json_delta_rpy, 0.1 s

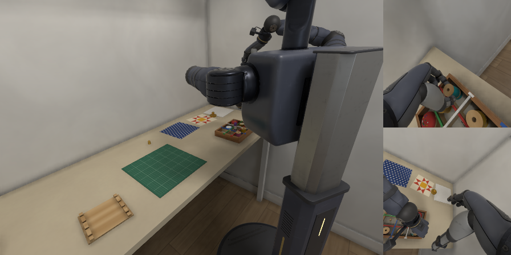R 478 -149 401, 0 0 -100, 98 19 0, 96, tips 15 -12 123, 21 106 124, 4 106 125, -13 107 122, -28 104 102. L 476 -170 58, 0 0 -100, -18 98 0, 13, tips 15 -27 124, 15 -66 125, 7 -45 62, -10 -42 56, -22 -41 51. Base. Camera -426 489 542, 87 -27 -42, -32 -95 -6

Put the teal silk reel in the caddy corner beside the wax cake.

{"left": {"position": {"x": 0.0, "y": -0.1, "z": -2.3}, "grip": 0.00}}
